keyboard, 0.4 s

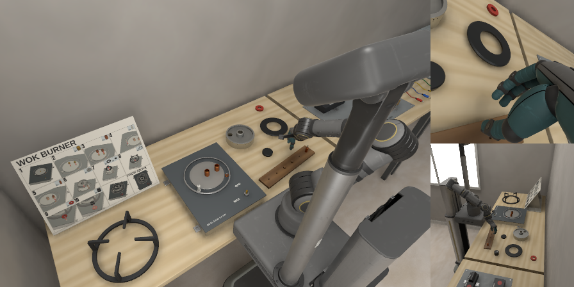R 320 846 840, -1 100 0, 15 0 99, 27, tips 12 19 104, 20 59 106, 6 59 105. Base. Camera 938, 0 71 71, 100 1 0

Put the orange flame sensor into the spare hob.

> d63 f2 w25 e12 x1
